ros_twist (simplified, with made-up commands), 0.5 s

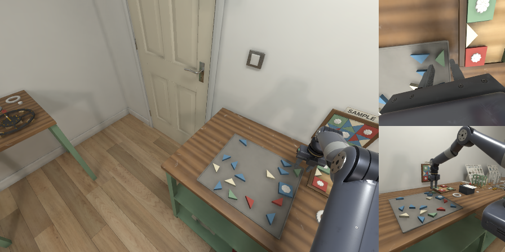R 693 78 64, 3 -1 -100, 21 -98 1, 40. Base. Camera 5 207 771, 55 46 -70, 65 -76 0

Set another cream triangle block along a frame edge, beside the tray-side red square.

twist: {linear: {x: -0.158, y: 0.219, z: -0.002}, angular: {x: 0.00, y: 0.01, z: 0.50}}
gripper: {position: 0.040}
cmd_vel: {linear: {x: 0.000, y: 0.000}, angular: {z: 0.000}}
